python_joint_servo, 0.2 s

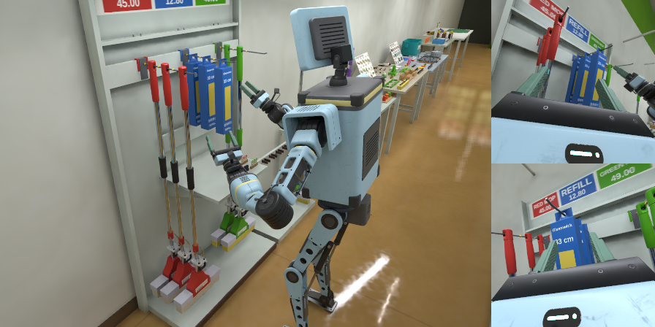R joints 59 22 -66 121 -59 -64 -100, 476 -34 505, 78 16 60, 19 -98 0, 60. L joints -7 63 -13 126 -118 -44 -11, 391 297 376, 70 -39 60, -50 -87 1, 92. Torso joints 518. Base. Camera -434 1386 961, 48 -75 -46, -84 -54 0
right.servo_j([1.035, 0.383, -1.148, 2.105, -1.037, -1.118, -1.751])
right.gripper.move(0.060)
left.servo_j([-0.130, 1.099, -0.231, 2.200, -2.068, -0.763, -0.197])
left.gripper.move(0.092)
torso.move(0.518)
base.move(0.000, 0.000, 0.000)

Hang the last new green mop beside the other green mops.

right.servo_j([1.035, 0.383, -1.148, 2.106, -1.037, -1.118, -1.752])
left.servo_j([-0.132, 1.100, -0.230, 2.201, -2.067, -0.763, -0.198])
base.move(-0.002, -0.035, 0.000)
